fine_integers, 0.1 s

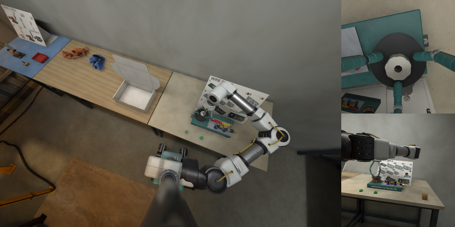R 467 -178 106, 0 0 -100, 78 63 0, 56, tips 0 -35 200, 30 17 199, -30 17 199. Base. Camera 94 4 954, 35 8 -93, 21 -98 -1
46660,-17763,10643,-13473,-28369,-72,5584,0,-3462,19956,2977,1703,19946,-2964,1673,19931,0,0,0

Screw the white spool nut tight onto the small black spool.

46618,-17768,10643,-13526,-28364,-20,5008,0,-3062,19956,2677,1553,19946,-2664,1523,19931,4,-9,2
